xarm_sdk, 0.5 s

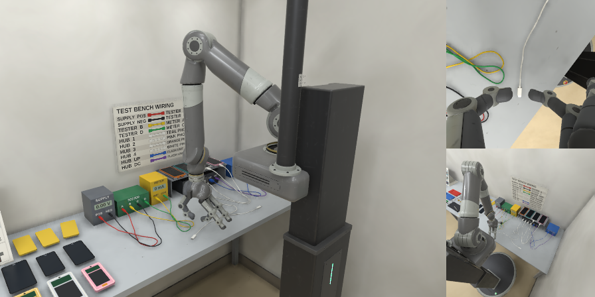R 348 161 65, -1 -1 -100, -91 -42 2, 28, tips 0 -27 157, 30 124 157, 0 24 160, -30 124 157. Base. Camera -559 854 721, 71 -64 -30, -67 -74 1
arm.set_servo_cartesian([347.9, 161.1, 65.3, 179.0, -0.3, -65.3])
arm.set_gripper_position(154)
arm.move_thumb(0.0, -26.6, 157.4)
arm.move_index(30.3, 124.4, 156.9)
arm.move_middle(0.0, 24.3, 160.0)
arm.move_ring(-30.3, 124.5, 156.8)
base.move(0.0, 0.0, 0.0)

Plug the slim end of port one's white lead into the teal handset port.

arm.set_servo_cartesian([338.6, 175.7, 53.4, 178.7, 0.1, -62.3])
arm.set_gripper_position(155)
arm.move_thumb(0.0, -27.3, 157.6)
arm.move_index(30.3, 123.7, 157.4)
arm.move_middle(0.0, 24.4, 159.9)
arm.move_ring(-30.3, 123.8, 157.3)
